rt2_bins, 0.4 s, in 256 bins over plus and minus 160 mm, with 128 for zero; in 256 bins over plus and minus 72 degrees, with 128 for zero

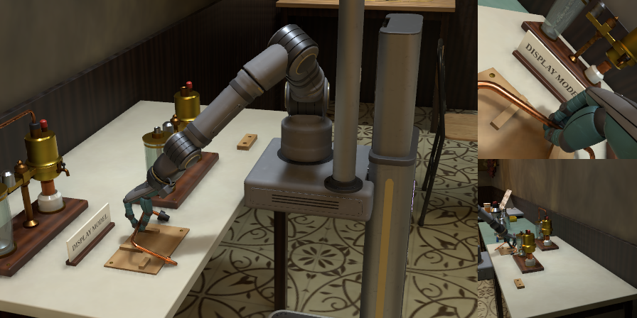R 360 378 33, 0 4 -100, 100 0 0, 0, tips 13 34 103, 20 41 105, 5 42 104. Base. Camera -230 1491 733, 28 -87 -40, -96 -29 -3

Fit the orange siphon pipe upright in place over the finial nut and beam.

0 117 127 157 127 128 128 255 128 128 128 128 129 128 128 128 128 128 128 128
